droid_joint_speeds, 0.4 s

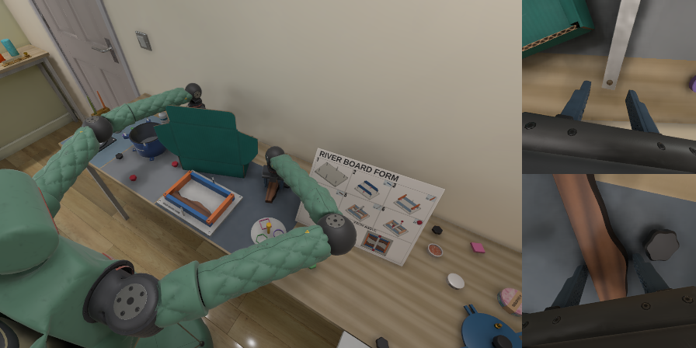R joints 98 53 -111 98 -88 74 -148, 809 -346 20, 0 0 -100, 20 -98 0, 68. L joints 89 22 -92 50 -90 86 6, 1058 206 81, 1 0 -100, 37 93 0, 52. Torso joints 658. Base. Camera 22 -593 1039, 61 25 -75, 36 -93 -1

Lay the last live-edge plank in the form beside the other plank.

[0.00, 0.00, 0.00, 0.00, -0.01, -0.01, 0.01, 0.38, 0.00, 0.00, 0.00, 0.00, 0.00, 0.00, 0.00, 0.53, 0.000, 0.000, 0.000, 0.000]
